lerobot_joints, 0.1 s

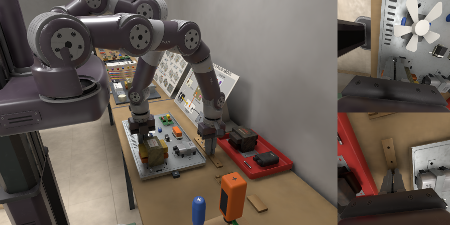R joints -19 92 -5 67 0 26 -72, 504 -38 3, -1 0 -100, -100 0 1, 8. L joints -35 63 30 108 0 -20 -55, 255 52 28, -1 0 -100, 100 -1 -1, 8. Torso joints 904. Base. Camera 119 -731 568, 27 85 -45, 95 -31 -3
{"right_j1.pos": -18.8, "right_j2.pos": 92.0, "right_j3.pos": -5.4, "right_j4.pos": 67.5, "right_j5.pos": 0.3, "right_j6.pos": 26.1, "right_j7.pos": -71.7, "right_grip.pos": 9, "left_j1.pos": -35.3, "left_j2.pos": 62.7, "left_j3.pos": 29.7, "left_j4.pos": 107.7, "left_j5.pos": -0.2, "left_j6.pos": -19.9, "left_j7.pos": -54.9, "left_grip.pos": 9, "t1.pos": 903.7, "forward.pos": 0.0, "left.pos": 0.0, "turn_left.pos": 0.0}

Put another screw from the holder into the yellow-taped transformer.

{"right_j1.pos": -18.8, "right_j2.pos": 92.0, "right_j3.pos": -5.4, "right_j4.pos": 67.5, "right_j5.pos": 0.3, "right_j6.pos": 26.1, "right_j7.pos": -71.7, "right_grip.pos": 6, "left_j1.pos": -35.4, "left_j2.pos": 63.3, "left_j3.pos": 29.7, "left_j4.pos": 107.1, "left_j5.pos": -0.2, "left_j6.pos": -20.0, "left_j7.pos": -54.8, "left_grip.pos": 6, "t1.pos": 903.7, "forward.pos": -0.1, "left.pos": 0.0, "turn_left.pos": 0.0}
